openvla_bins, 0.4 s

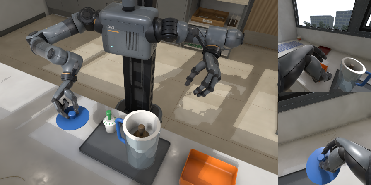R -276 85 806, 45 89 5, -83 44 -34, 12, tips 16 25 123, 25 62 125, 6 45 63, -14 43 56. L 193 -19 712, -61 76 23, -33 -51 79, 48, tips 17 -14 123, 26 -79 125, 6 -79 124, -13 -40 67. Camera 765, 0 -73 -68

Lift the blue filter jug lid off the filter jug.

79 156 177 129 142 142 0 128 123 130 128 133 130 128 128 128 128 128 128 64 159 109 137 178 113 128 128 128 128 128 128 128 128 128 128 128 128 128
